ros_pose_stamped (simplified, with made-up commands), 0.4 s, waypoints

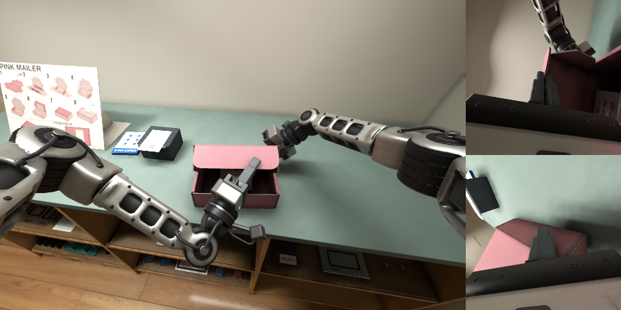R 580 -74 848, 0 71 -70, 0 -70 -71, 0. L 427 -48 977, 81 -54 23, 27 -1 -96, 2. Base. Head 0 44. Camera 122 1 1297, 72 1 -69, 1 -100 0
right_pose: {position: {x: 0.5798, y: -0.0743, z: 0.8476}, orientation: {x: -0.923, y: 0.000, z: -0.001, w: 0.384}}
right_gripper: {position: 0.0000}
left_pose: {position: {x: 0.4269, y: -0.0479, z: 0.9774}, orientation: {x: -0.252, y: 0.567, z: -0.663, w: 0.418}}
left_gripper: {position: 0.0021}
base: {forward: 0.0000, left: 0.0000, turn_left: 0.000}
head: {pan: 0.009, tilt: 0.760}

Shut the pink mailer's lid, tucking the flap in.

right_pose: {position: {x: 0.5787, y: -0.0737, z: 0.8467}, orientation: {x: -0.925, y: -0.002, z: -0.001, w: 0.380}}
left_pose: {position: {x: 0.4264, y: -0.0476, z: 0.9692}, orientation: {x: -0.213, y: 0.541, z: -0.677, w: 0.451}}
left_gripper: {position: 0.0356}
